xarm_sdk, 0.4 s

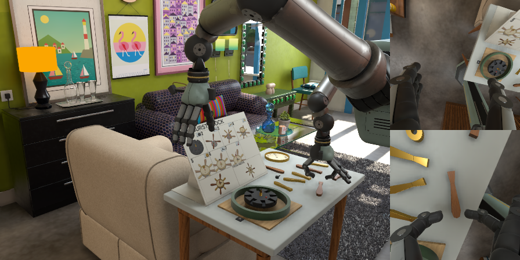R 305 -209 56, -5 -2 -100, -97 -25 6, 37, tips 0 -31 129, 23 103 129, 0 24 131, -23 103 129. L 480 365 350, 0 0 -100, 9 -100 0, 126, tips 0 76 145, 23 -74 147, 0 -74 147, -23 -74 147. Base. Camera -109 1091 640, 61 -74 -29, -77 -64 1
right.set_servo_cartesian([305.3, -208.9, 55.5, 176.7, -0.4, -75.5])
right.set_gripper_position(251)
right.move_thumb(0.0, -30.7, 129.1)
right.move_index(23.0, 103.2, 128.6)
right.move_middle(0.0, 24.2, 130.7)
right.move_ring(-23.0, 103.2, 128.6)
left.set_servo_cartesian([479.7, 365.1, 349.9, -179.8, 0.1, 5.4])
left.set_gripper_position(850)
left.move_thumb(0.0, 75.7, 144.9)
left.move_index(23.0, -74.0, 146.6)
left.move_middle(0.0, -74.0, 146.6)
left.move_ring(-23.0, -74.0, 146.6)
base.move(0.0, 0.0, 0.0)

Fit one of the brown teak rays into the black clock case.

right.set_servo_cartesian([303.2, -209.3, 33.9, 177.1, -0.2, -73.5])
right.set_gripper_position(176)
right.move_thumb(0.0, -26.2, 128.7)
right.move_index(23.0, 102.1, 128.7)
right.move_middle(0.0, 25.1, 130.6)
right.move_ring(-23.0, 102.1, 128.7)
left.set_servo_cartesian([479.5, 365.2, 349.6, -179.8, 0.1, 5.4])
base.move(-0.1, -0.1, 0.0)
